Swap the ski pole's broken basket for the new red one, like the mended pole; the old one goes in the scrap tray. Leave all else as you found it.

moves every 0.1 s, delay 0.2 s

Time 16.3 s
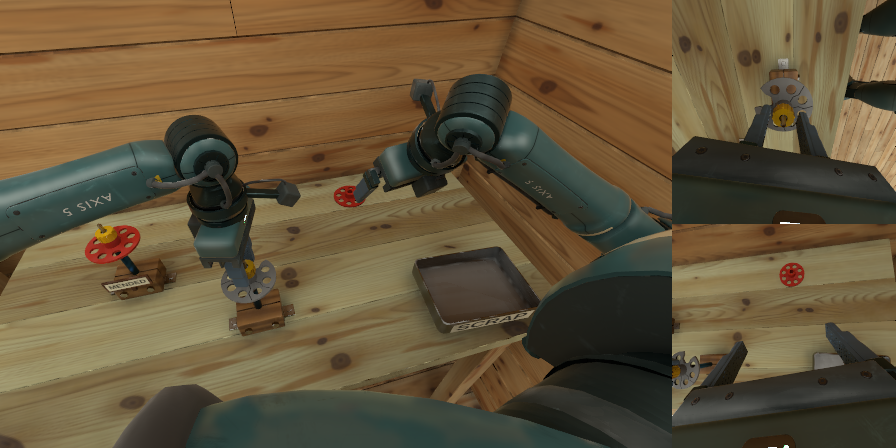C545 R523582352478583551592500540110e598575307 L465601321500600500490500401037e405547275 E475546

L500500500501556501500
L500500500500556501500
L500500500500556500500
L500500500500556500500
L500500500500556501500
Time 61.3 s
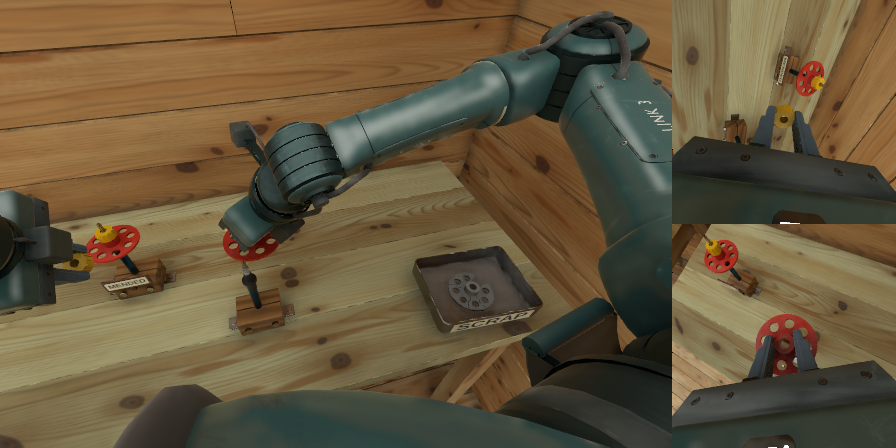C545 R466587328453581535559500580026e563530334 L417582310485585551475447581024e372547230 E475546

R495501491
hold
R499501498
hold
R500500500
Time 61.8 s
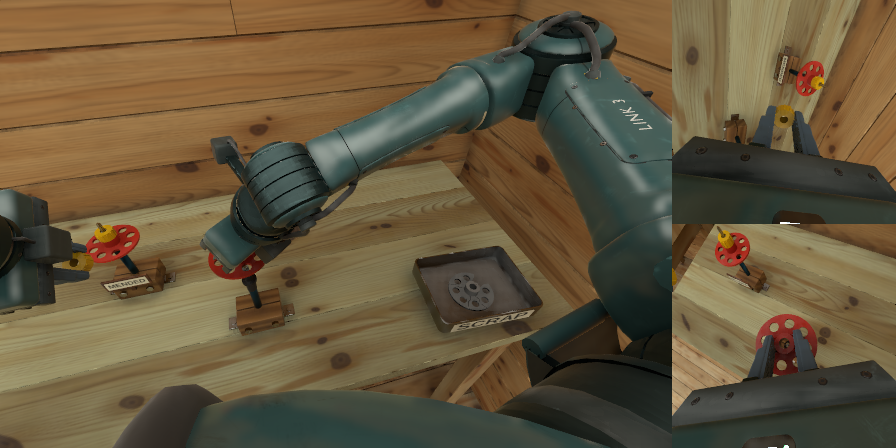C545 R463587322453581535560500580026e556530335 L417582310485585551475447581024e372547230 E475546

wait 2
R500501500
R500504500
R501507500500500501500
R501510501
R501512500
R500513500
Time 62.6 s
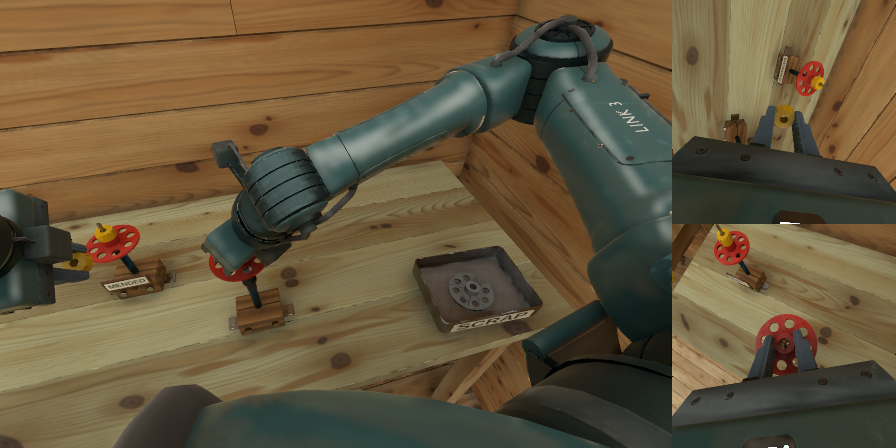C545 R463589322452580535560500580026e556531335 L417582310485585551475447581024e372547230 E475546

R500514500
R500514500
R500513500
R500513500e497506500
R500512500e496505500
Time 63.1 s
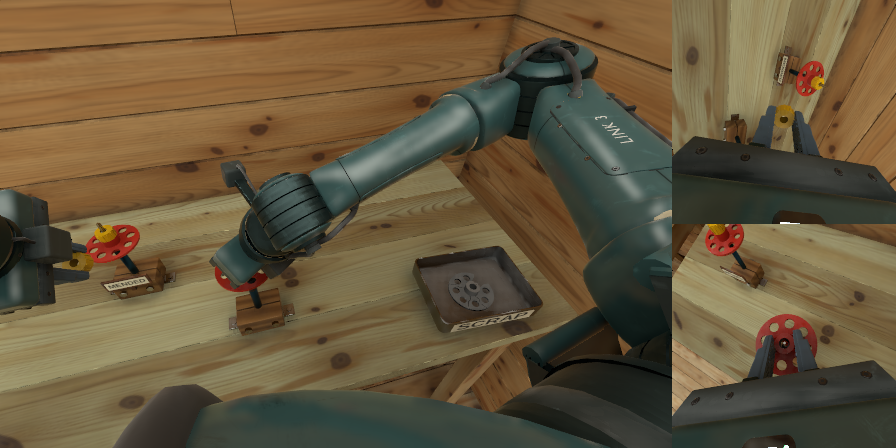C545 R463597322452580535560501580026e556537335 L417582310485585551475447581024e372547230 E475546

R500510500e497504500
R500508500
R500506500
R500504500
hold
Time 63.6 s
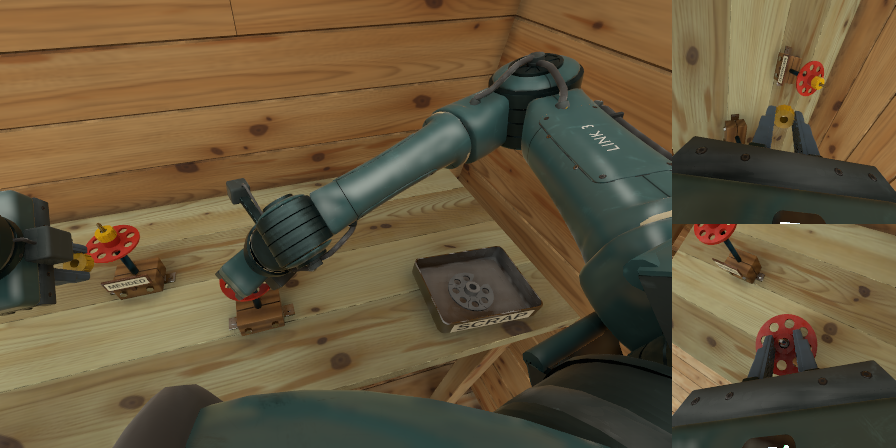C545 R463602323452580535560500580026e555539335 L417582310485585551475447581024e372547230 E475546

R500502500
hold
hold
R500501500500500500523
R500499500
R502493499500501500500
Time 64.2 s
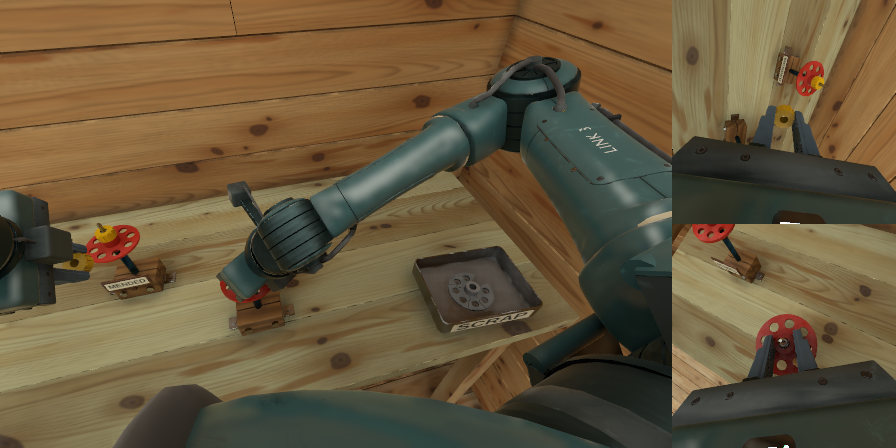C545 R463603323452580535560500580027e555540335 L417582310485585551475447581024e372547230 E475546

R506486496500503500500
R512476492500505499500
R518468491499507499500
R527466497499509500500e519478496
R536469506499511500540 L501500500499500500500
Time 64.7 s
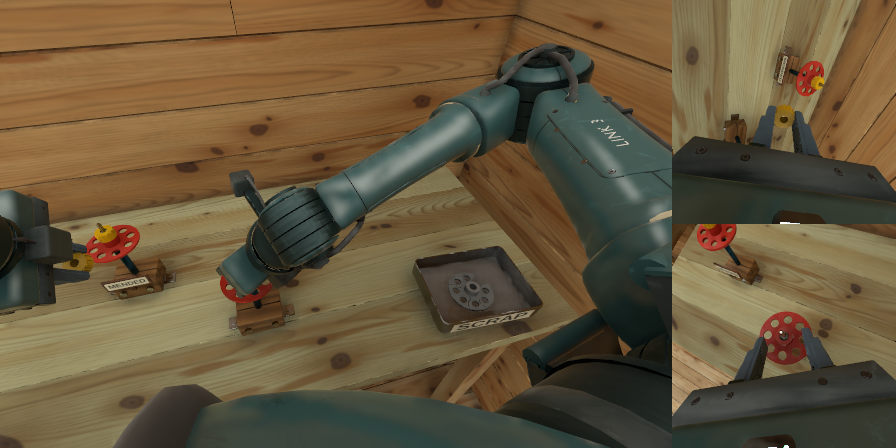C545 R467595320454581538564500577049e556537335 L417582310485585551475447581024e372547230 E475546

R543480518499511499540 L508501502497500499500
R546492528499510499540 L517501504494500498500
R548499533499511499540e555502480 L530502507490500497500
R548499533500511499537e552501476 L541503509486500496500
R547498533500510499500e547505473 L547503511483500495500
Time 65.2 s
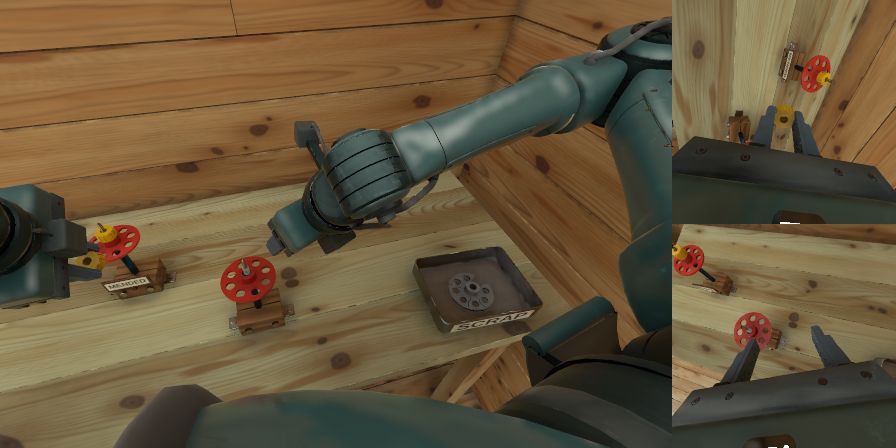C545 R488584328463582544577501564078e576530331 L422582311487588546474453584024e373547235 E475546

R546499532499510499500e545507471 L548503511482500495500
R542499529499510500500e535507473 L549503510483500494500
R537499526500509500500e527505476 L548503509484500494500
R530499521500507499500 L543504509485500495500
R524499516500505499500 L536507508487500496500
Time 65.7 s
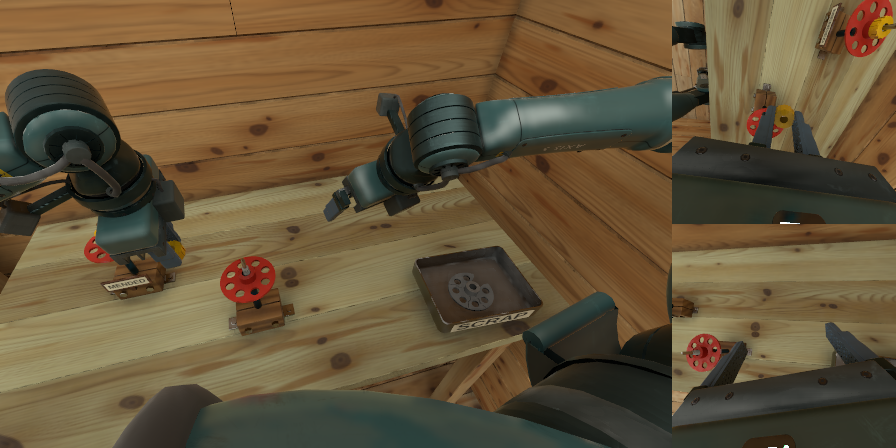C545 R512584345472582549588501548110e601534316 L447584317496599516471483594024e389547261 E475546

R517499512500504499500 L528509507493500498500
R510500507 L522511506498500499500
R504500503500501500500 L514509504
L508506503
L503504502
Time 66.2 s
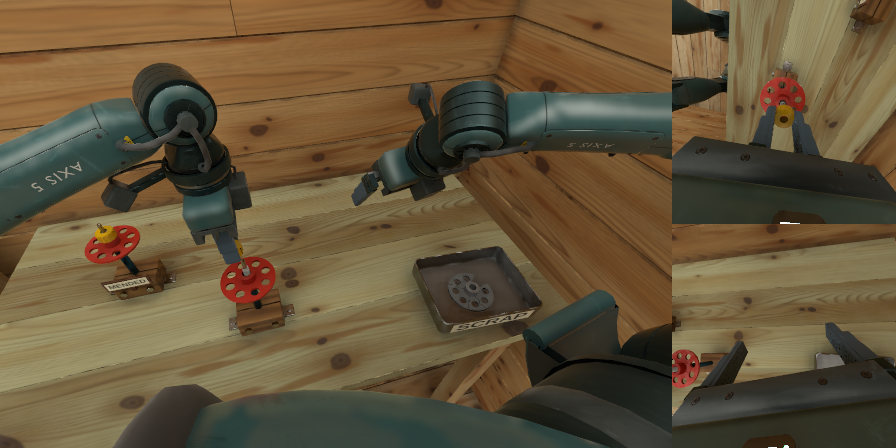C545 R522584352477583551591500541110e608535309 L464588321500600500471500596024e405548274 E475546

hold
L500500500
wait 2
L500501500
L499504500
L499508499499500500500
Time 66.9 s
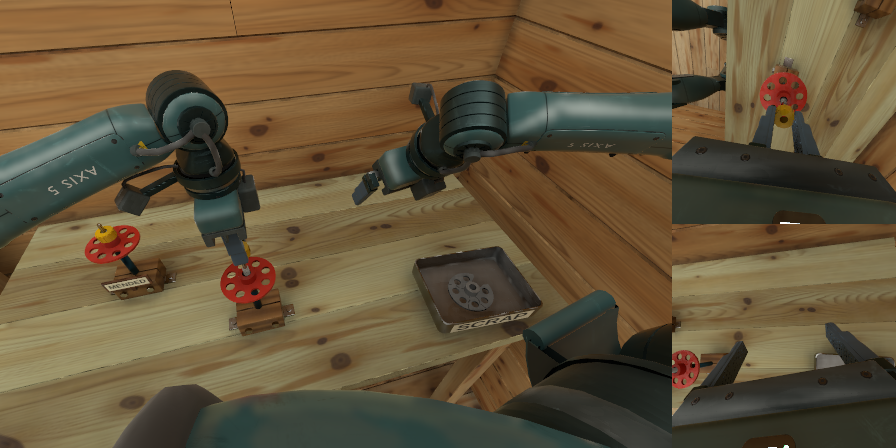C545 R522584352477583551591500541110e609535309 L465590321500600501471499596024e406549275 E475546

L500510499
L500511500
L500512500
L500512500500500501500
L500511500
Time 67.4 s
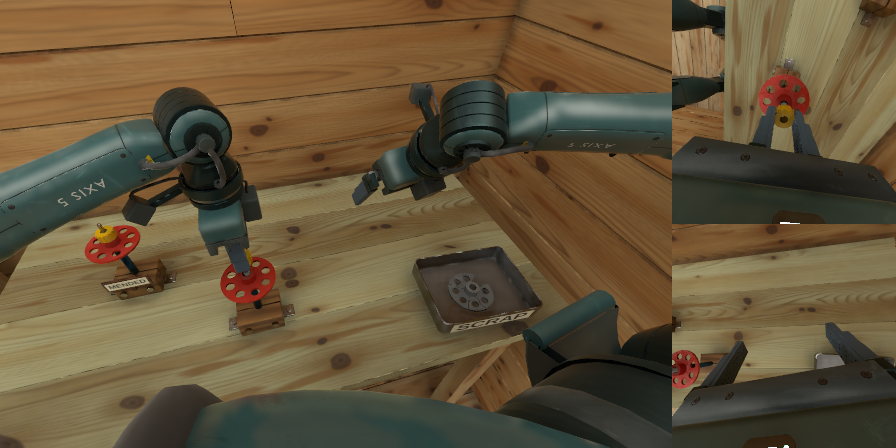C545 R522584352477583551591500541110e609535309 L465594321500600500471500596024e406551275 E475546

L500508500
L500506500
L500504500
L500503500500504500500
L500502499500523500500
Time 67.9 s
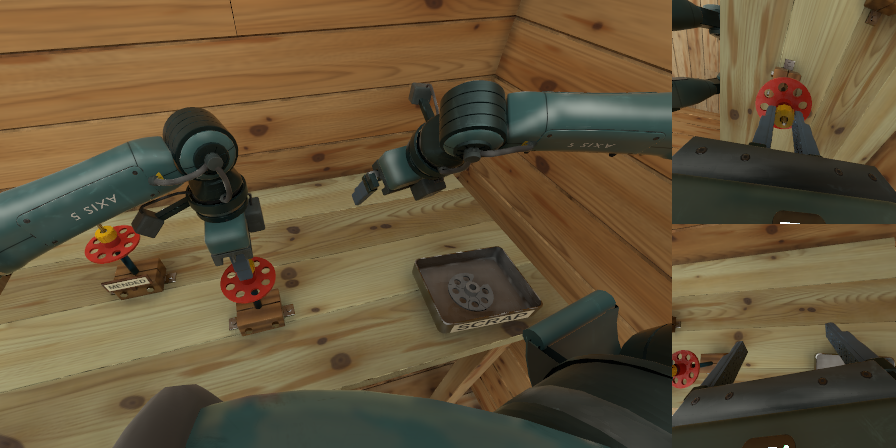C545 R522584352477583551591500541110e609535309 L465599321500600500471500596024e407553274 E475546

L499502500500544500500
L500502499500554500500
L500502499500555500500
L500502499500556500500
L499502499501556500500
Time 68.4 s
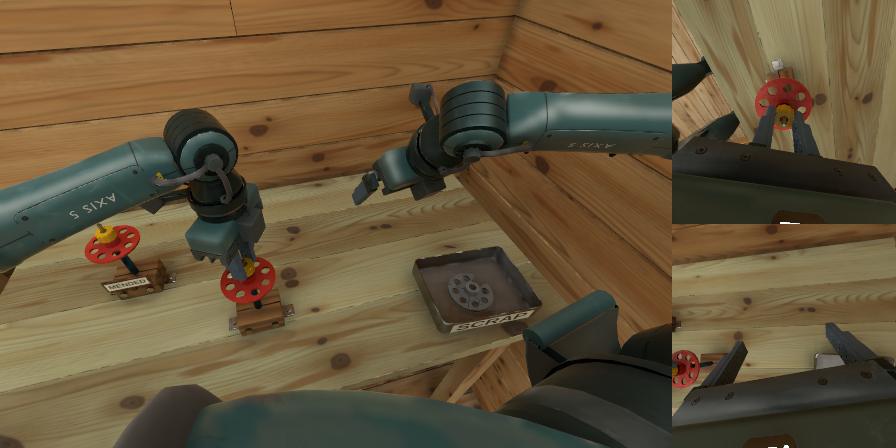C545 R522584352477583551591500541110e608535309 L465599321500600500533500594024e406552275 E475546

L499502499501556500500
L499502499500556500500
L499502499500556501500
L499502499501557501500
L499502499500557500500
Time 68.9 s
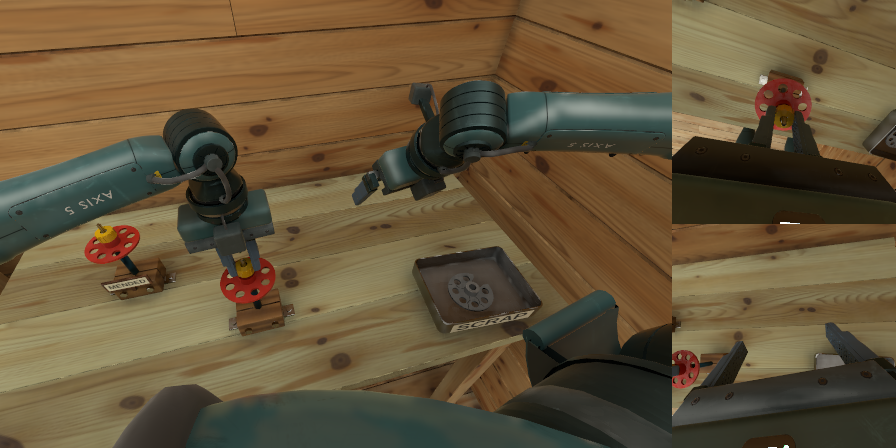C545 R522584352477583551591500541110e608535309 L465599321500600500598500521024e406549275 E475546

L499502499500556501500
L499502499501556501500
L499501499500556501500
L499501499501556501500
L499501499501556501500
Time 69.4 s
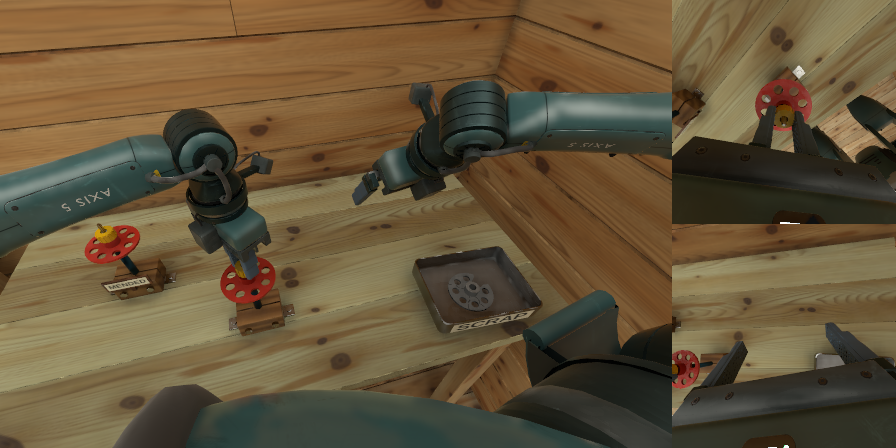C545 R522584352477583551591500541110e608535309 L465599321501600500568499427024e405547275 E475546

L499501499501556501500
L499501499501556501500
L499501500501556501500
L499501500501556501500
L499501500501556501500
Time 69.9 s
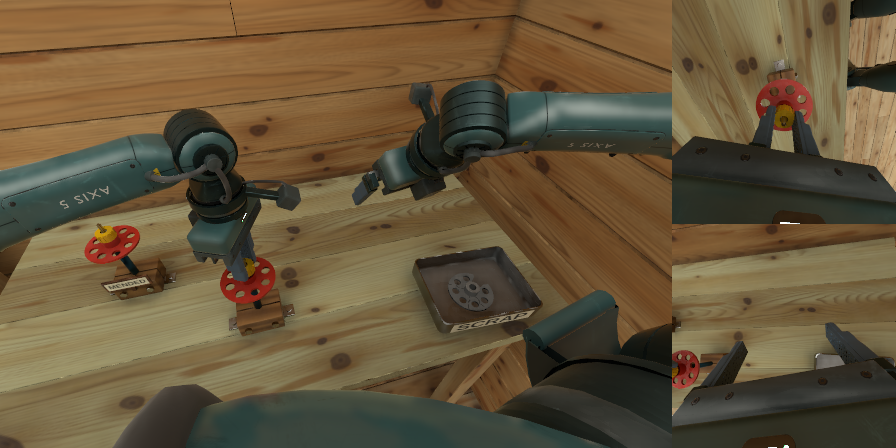C545 R522584352477583551591500541110e608535309 L465600321500600499472499404024e405545275 E475546

L499501500501556500500
R500500500 L499501500501555500500
L499501500501555500500
L499501500501556500500
L499501500501555500500
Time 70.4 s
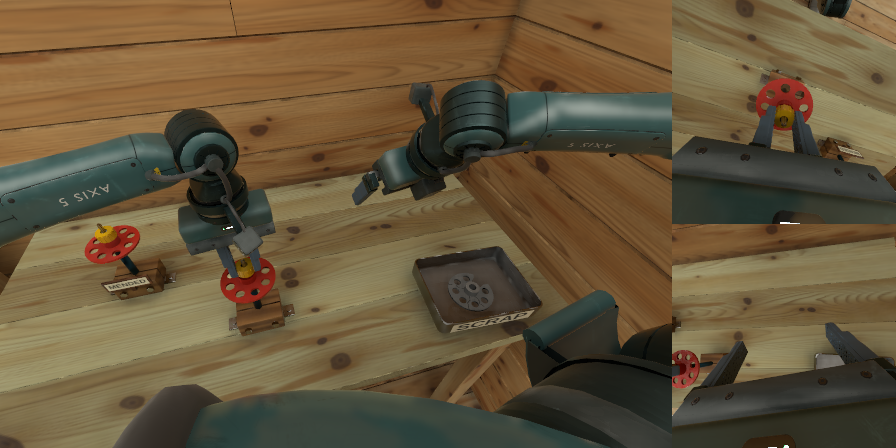C545 R522583352477583551591500541110e608535309 L465600321500600499403500474024e405544275 E475546

L499501500501555500500
L499501500501552500500
L499501500501533500500
L499501500501512500500
hold
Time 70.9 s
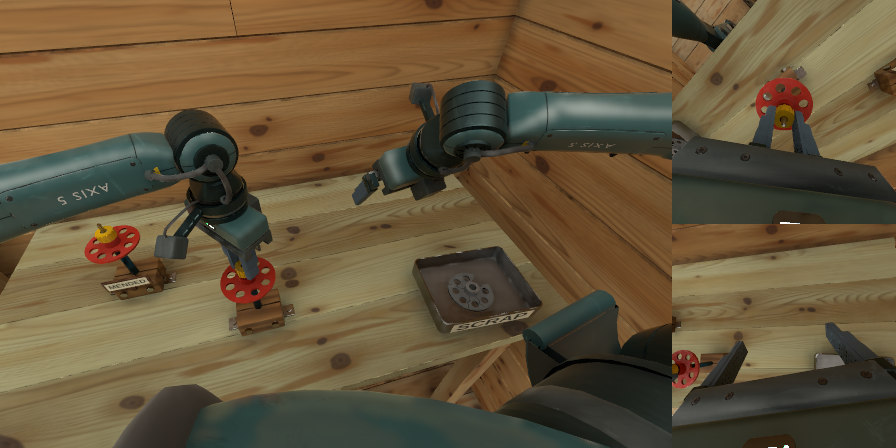C545 R522583352477583551591500541110e608535309 L465600321500600499424500565024e405543275 E475546

hold
L499501500501500500512
L500500500501496500500
L500499500501477500500
L500499500500458500500
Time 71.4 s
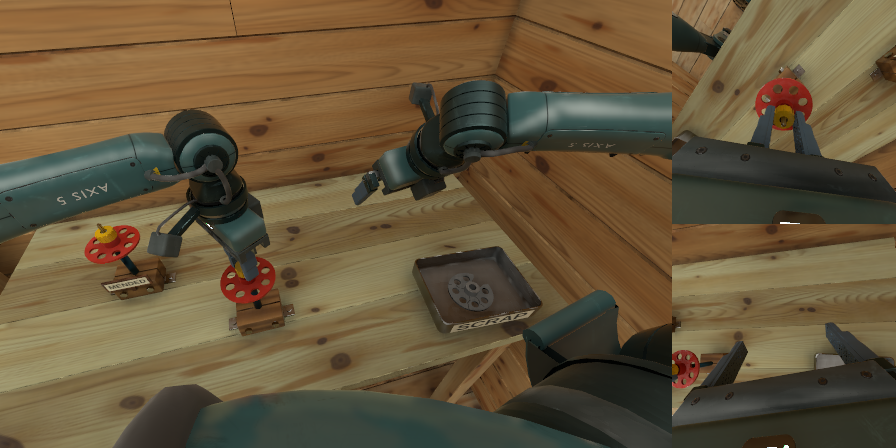C545 R522583352477583551591500541110e609535309 L465600321500600499427500568031e405543275 E475546

L500500500500449499500
L501500500500447499500
L500500500500446500500
L500500500500447500500
L500500500500447499500
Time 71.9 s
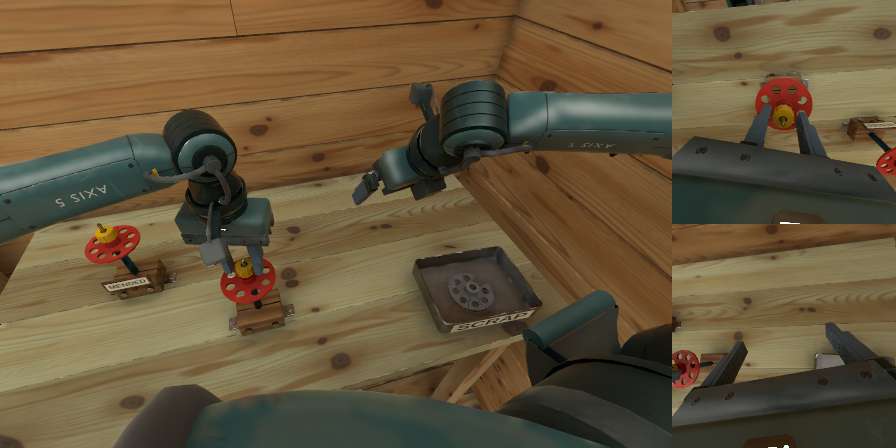C545 R522583352477583551591500541110e609535309 L465600321500600500400500494036e405543275 E475546

L500500500500447499500
L500500500500447500500
L500500500500447500500
L500500500500447500500
L500500500500446499500
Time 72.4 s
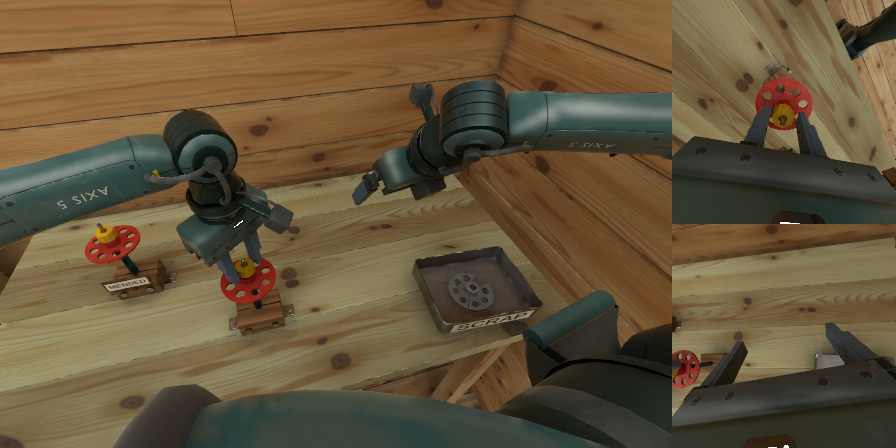C545 R522583352477583551591500541110e609535309 L465600321500600500450500414036e405544275 E475546

L500500500500446499500
L500500500499447499500
L500500500499447500500
L501500500500447500500
L500500500500447500500
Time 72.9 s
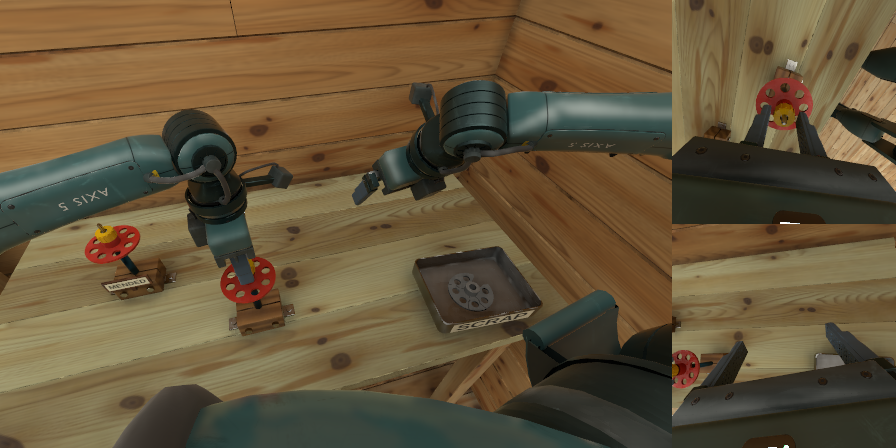C545 R522583352477583551591500541110e609535309 L465600321500600500545499411036e405546275 E475546

L500500500500447500500
L499500500500446500500
L500500500500446500500
L500501500500447499500
L501501500500447499500
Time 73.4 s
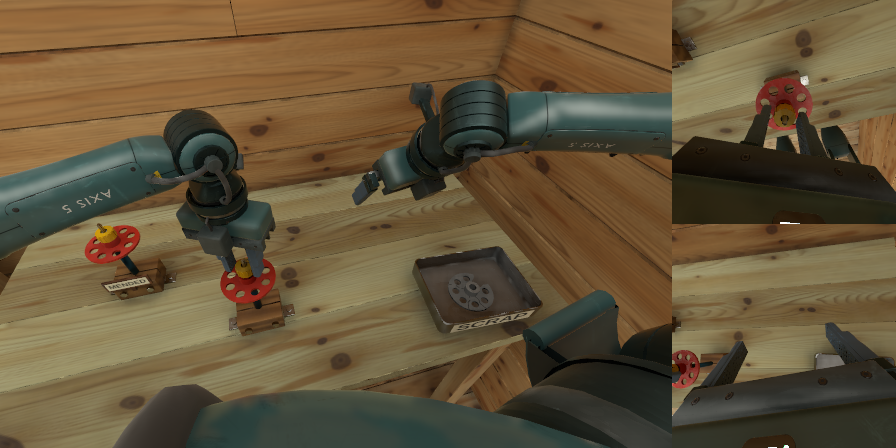C545 R522583352477583551591500541110e609535309 L465599321500600500599500488036e406547275 E475546

L500500500500447500500
L500499500500447500500
L500500500500447500500
L500501499499446500500
L500500500499447499500
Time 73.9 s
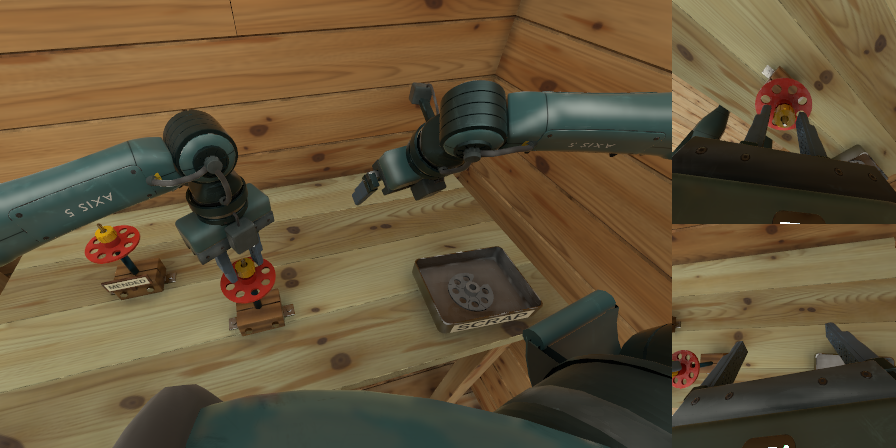C545 R522583352477583551591500541110e609535309 L465599321500600500564500576036e406549275 E475546

L500500500500450499500
L499500500500469500500
L500500500500489500500
L500500500500498500500
L500500500500500500464
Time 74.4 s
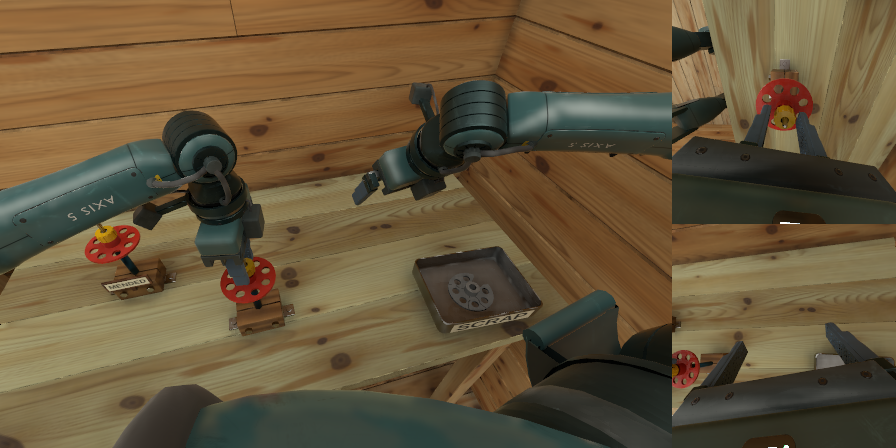C545 R522583352477583551591500541110e609535309 L465600321500600500493500600036e406552274 E475546

hold
L500500500
hold
L500500499500504500500
L500500499500523500500
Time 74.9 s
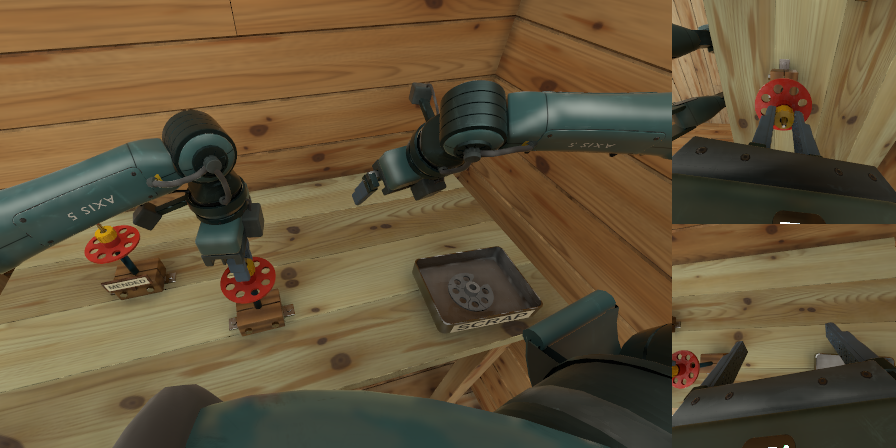C545 R522584352477583551591500541110e609535309 L465600321500600500492500600024e406552274 E475546

L500500499500544501500
L501500499500554501500
L500500499500557501500
L500500498500557501500
L500500498501557501500
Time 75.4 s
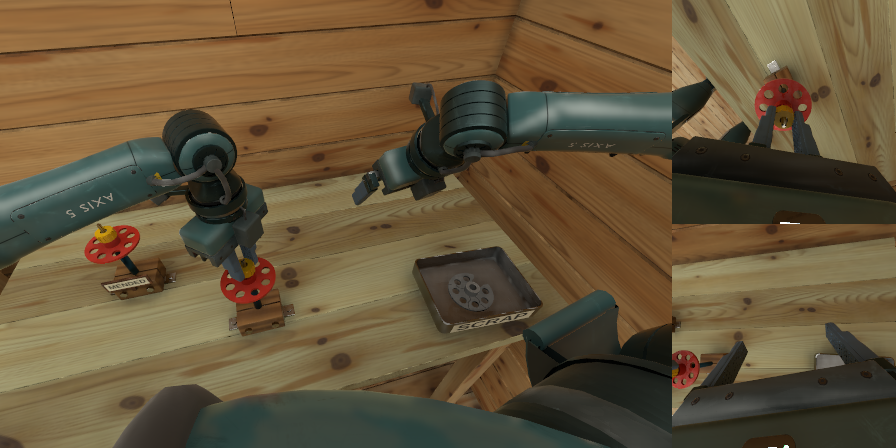C545 R522584352477583551591500541110e609535309 L465600321500600500552500585024e406550274 E475546

L500500498501557501500
L500500498501557501500
L500500498500557501500
L499500498500557501500
L499500498500557501500
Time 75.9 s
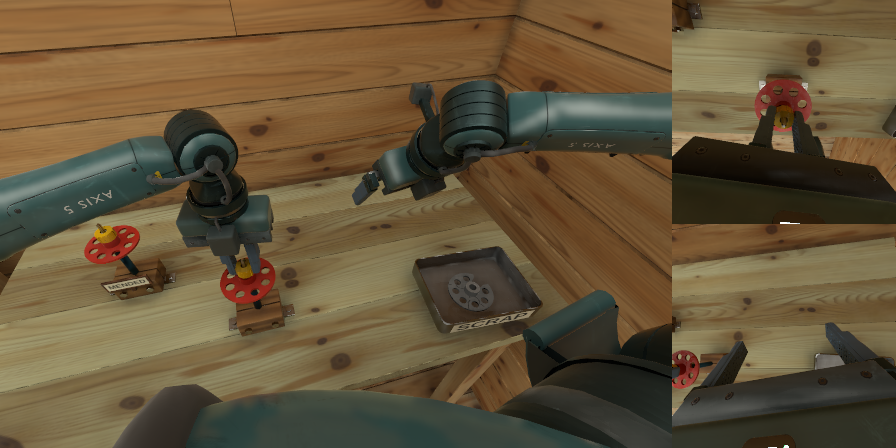C545 R522584352477583551591500541110e609535308 L465600321500600500600500498024e406548275 E475546

L499500498500557501500
L498500498500556501500
L498500498501556501500
L498500498501557501500
L498500499501557501500
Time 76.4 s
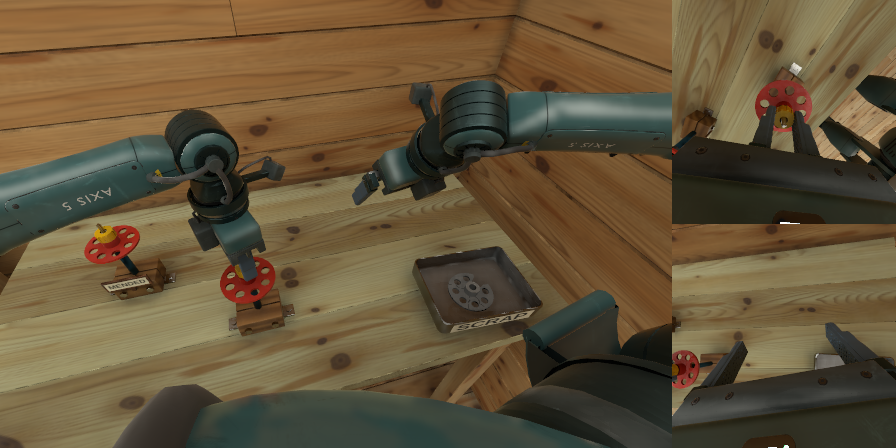C545 R522584352477583551591500541110e608535309 L465600321500600499549499413024e406546275 E475546

L498500499501557501500
L498500499501556501500
L498500499501556501500
L498500500501557501500
L498500500502557501500
